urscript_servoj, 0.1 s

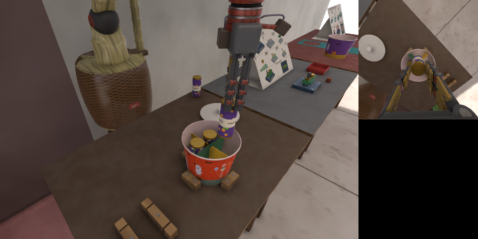R joints -2 27 30 52 0 70 130, 754 28 274, 0 0 -100, 78 -62 0, 41. Torso joints 240. Camera 1015 -343 528, -64 49 -59, 62 78 -2
servoj([-0.0361, 0.4779, 0.5254, 0.9081, 0.0014, 1.2246, 2.2769])
rq_move(175)
set_torso([0.240])

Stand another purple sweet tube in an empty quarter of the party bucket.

servoj([-0.0373, 0.4876, 0.5455, 0.9196, 0.0019, 1.1831, 2.2778])
rq_move(193)
